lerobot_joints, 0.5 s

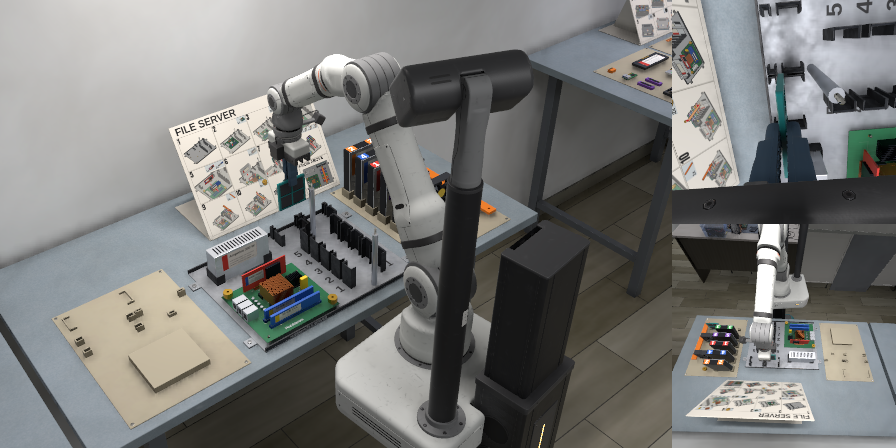R joints 11 29 94 0 57 86, 607 -107 163, -1 0 -100, -99 12 1, 5. Torso joints 508. Base. Camera -610 945 1208, 57 -57 -59, -71 -70 -1
{"j1.pos": 11.1, "j2.pos": 29.1, "j3.pos": 93.9, "j4.pos": 0.1, "j5.pos": 57.5, "j6.pos": 85.9, "grip.pos": 5, "t1.pos": 508.1, "forward.pos": 0.0, "left.pos": 0.0, "turn_left.pos": 0.0}

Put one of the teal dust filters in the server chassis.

{"j1.pos": 9.5, "j2.pos": 33.6, "j3.pos": 93.7, "j4.pos": 0.3, "j5.pos": 52.9, "j6.pos": 87.4, "grip.pos": 6, "t1.pos": 508.1, "forward.pos": 0.1, "left.pos": 0.0, "turn_left.pos": 0.0}
